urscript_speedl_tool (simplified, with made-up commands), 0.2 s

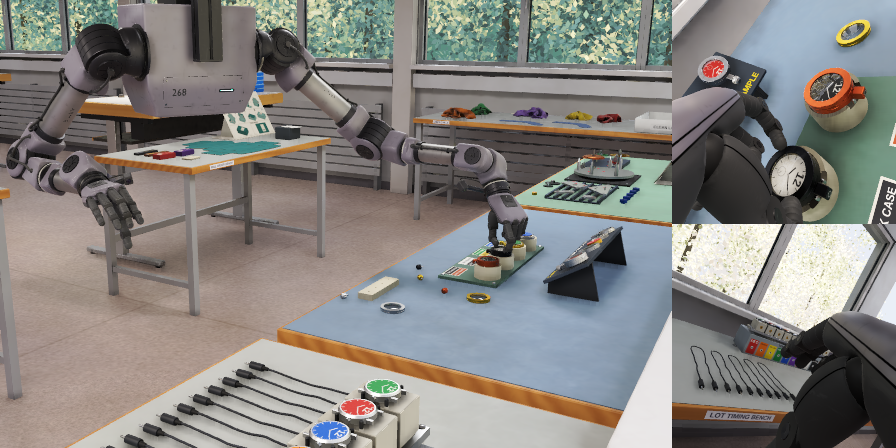R -394 373 1403, 46 78 -42, 33 -59 -74, 96, tips 15 -12 123, 26 105 124, 5 106 125, -16 106 122, -40 102 103. L 411 513 1781, 0 100 0, -34 0 94, 27, tips 15 -19 109, 24 -77 110, 5 -45 63, -12 -43 56, -28 -41 51. Base. Camera 563, 0 24 97, 100 -1 0

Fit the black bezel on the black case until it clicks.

right: speedl(in_tool([0.000, 0.000, 0.000, 0.00, 0.00, 0.00]), a=5)
right: rq_move(0)
right: set_thumb([0.000, 0.000, 0.000])
right: set_index([0.000, 0.000, 0.000])
right: set_middle([0.000, 0.000, 0.000])
right: set_ring([0.000, 0.000, 0.000])
right: set_little([0.000, 0.000, 0.000])
left: speedl(in_tool([0.002, -0.004, -0.007, 0.00, 0.00, 0.00]), a=5)
left: rq_move(223)
left: set_thumb([0.005, -0.016, -0.010])
left: set_index([0.000, 0.015, -0.010])
left: set_middle([0.000, 0.000, 0.000])
left: set_ring([0.000, 0.000, 0.000])
left: set_little([0.000, 0.000, 0.000])
set_base([0.000, 0.000, 0.00])
